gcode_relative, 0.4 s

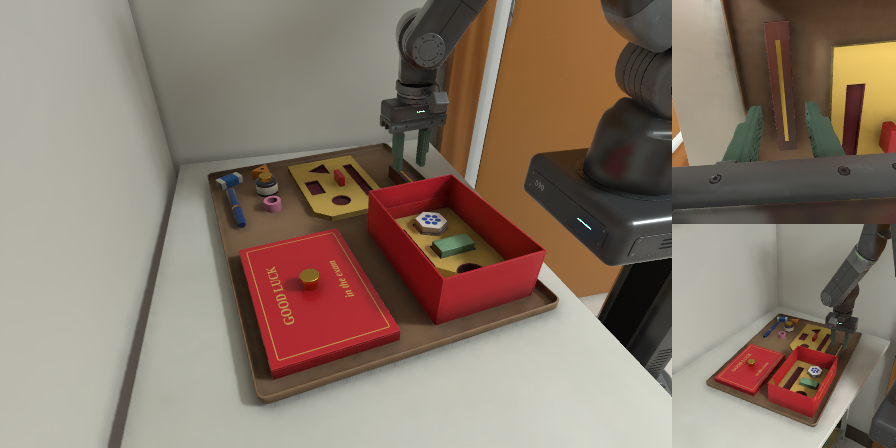R 409 -147 68, 0 0 -100, 99 17 0, 38. Base. Camera 670 538 433, -14 -81 -58, -98 18 -2

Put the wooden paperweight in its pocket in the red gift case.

G91 G1 X-1.6 Y1.1 Z-8.8 A0.0 B0.0 C-0.5 S38.4
